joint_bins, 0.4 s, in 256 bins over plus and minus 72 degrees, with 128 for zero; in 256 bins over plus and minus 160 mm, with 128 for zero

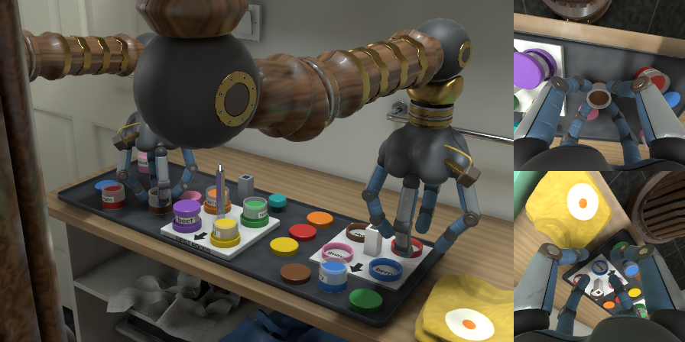R joints 18 -7 -3 99 0 -92 -105, 476 -343 123, 1 0 -100, 0 100 0, 62, tips 0 -41 179, 41 0 179, 0 41 179, -41 0 179. L joints -1 0 -5 81 0 -81 -35, 522 192 44, 0 0 -100, -74 67 0, 43, tips 0 30 179, 32 0 178, 0 -32 179, -31 0 178. Torso joints 763. Base. Camera -342 -539 571, 80 46 -39, 50 -86 1

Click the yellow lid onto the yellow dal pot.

128 128 128 128 128 128 128 81 128 128 128 128 128 128 128 128 128 128 128 128 128 128 128 128 128 128 128 73 128 133 128 133 128 128 128 124 128 123 128 128 128 128 128 128
